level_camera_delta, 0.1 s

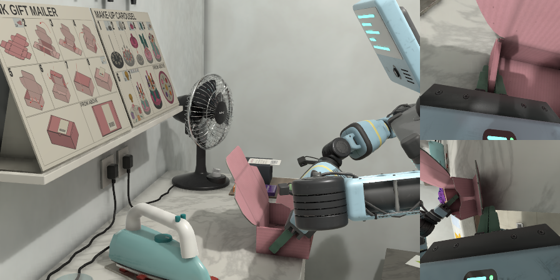R 302 513 1623, -50 62 -61, 6 72 69, 0. L 168 533 1319, -59 79 17, 26 -1 97, 9. Base. Camera 558, 0 20 98, 100 -1 0

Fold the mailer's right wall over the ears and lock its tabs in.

R466470489511499493540 L499506502501503503495 B500500500
